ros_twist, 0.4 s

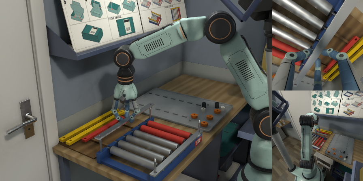R 474 113 964, 0 0 -100, 98 -17 0, 26, tips 0 -24 147, 17 11 146, -17 10 146. Base. Camera -49 1118 1527, 40 -84 -37, -90 -43 -1

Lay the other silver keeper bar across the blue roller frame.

twist: {linear: {x: 0.000, y: 0.000, z: -0.011}, angular: {x: 0.00, y: 0.00, z: 0.00}}
gripper: {position: 0.011}
thumb: {thumb_x: 0.000, thumb_y: 0.000, thumb_z: 0.000}
index: {index_x: 0.000, index_y: 0.000, index_z: 0.000}
middle: {middle_x: 0.000, middle_y: 0.000, middle_z: 0.000}
cmd_vel: {linear: {x: 0.000, y: 0.000}, angular: {z: 0.000}}
